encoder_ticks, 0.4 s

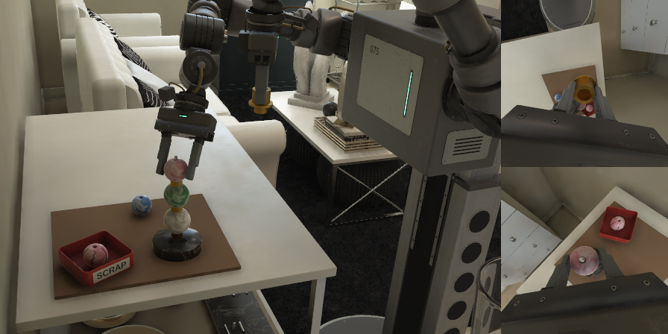R joints 100 17 -94 95 -56 -7 -63, 609 11 989, 35 45 -82, 79 -62 0, 52. L joints 138 8 -107 99 -73 45 154, 455 62 1153, 0 0 -100, 44 90 0, 33. Torso joints 683. Base. Camera 852 989 1483, -34 -83 -43, -93 36 4
3182,2240,976,3127,1406,1972,1326,52,3616,2138,827,3172,1220,2564,3803,33,683,0,0,2048

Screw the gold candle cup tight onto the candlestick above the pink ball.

3185,2261,980,3161,1400,1966,1337,62,3617,2138,828,3172,1219,2564,3804,23,683,0,0,2048
